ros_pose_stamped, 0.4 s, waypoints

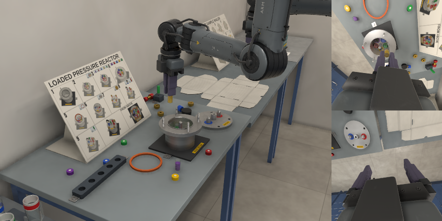R 200 -270 1100, 0 0 -100, 0 -100 0, 94. L 365 144 1030, 0 1 -100, 85 -53 0, 15. Base. Camera -163 1182 1510, 42 -80 -43, -88 -47 1
right_pose: {position: {x: 0.1998, y: -0.2699, z: 1.0997}, orientation: {x: -1.000, y: 0.000, z: 0.001, w: 0.000}}
right_gripper: {position: 0.0940}
left_pose: {position: {x: 0.3655, y: 0.1438, z: 1.0301}, orientation: {x: -0.874, y: -0.486, z: -0.003, w: 0.001}}
left_gripper: {position: 0.0147}
base: {forward: 0.0000, left: 0.0000, turn_left: 0.000}

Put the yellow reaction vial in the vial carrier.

right_pose: {position: {x: 0.2004, y: -0.2703, z: 1.0999}, orientation: {x: -1.000, y: 0.000, z: 0.000, w: 0.000}}
left_pose: {position: {x: 0.3174, y: 0.1099, z: 1.0514}, orientation: {x: -0.815, y: -0.579, z: 0.001, w: 0.002}}
left_gripper: {position: 0.0098}
